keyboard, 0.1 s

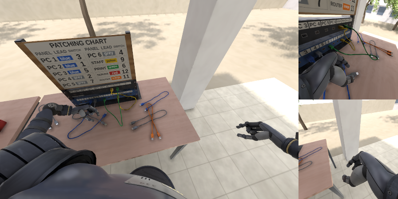R 444 470 196, -58 77 29, 45 0 90, 17, tips 15 25 124, 15 69 126, 6 43 74, -10 40 66, -22 39 60. L -364 588 340, 62 72 -32, -46 0 -89, 17, tips 15 -24 125, 15 -69 126, 7 -43 74, -10 -40 66, -22 -39 60. Base. Head 18 50. Camera 1462, 0 76 65, 100 0 0

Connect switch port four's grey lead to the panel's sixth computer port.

L> d3 f8 s2 e1 x1
